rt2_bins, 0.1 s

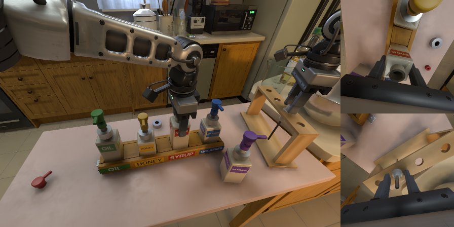R 380 -441 171, 0 0 -100, 85 -53 0, 34. L 418 -109 118, 0 1 -100, 100 1 0, 52. Base. Camera 124 -18 424, 75 -16 -64, -21 -98 0

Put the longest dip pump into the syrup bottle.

0 128 128 128 128 128 128 227 128 128 128 128 128 128 149 128 128 128
